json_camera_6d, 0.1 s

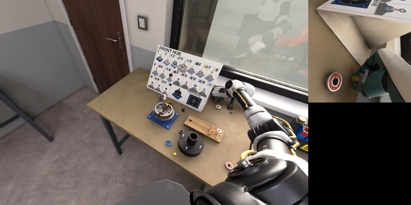R 411 -21 888, 27 37 89, -80 -43 42, 1, tips 15 36 125, 16 60 126, 6 44 67, -10 41 59, -21 41 54. Base. Head -27 46. Camera 653, 0 -68 -73
{"arm": {"position": [0.411, -0.021, 0.888], "rotation": [-0.539, 0.823, -0.176, -0.796, -0.431, 0.424], "gripper": 0.001, "thumb": [0.015, 0.036, 0.125], "index": [0.016, 0.060, 0.126], "middle": [0.006, 0.044, 0.067], "ring": [-0.010, 0.041, 0.059], "little": [-0.021, 0.041, 0.054]}, "base": [0.000, 0.000, 0.000], "head": [-0.472, 0.804]}

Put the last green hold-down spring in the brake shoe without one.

{"arm": {"position": [0.411, -0.025, 0.883], "rotation": [-0.538, 0.824, -0.175, -0.797, -0.430, 0.425], "gripper": 0.000, "thumb": [0.015, 0.042, 0.123], "index": [0.016, 0.053, 0.124], "middle": [0.006, 0.044, 0.068], "ring": [-0.010, 0.042, 0.059], "little": [-0.021, 0.041, 0.055]}, "base": [0.000, 0.000, 0.000], "head": [-0.472, 0.804]}
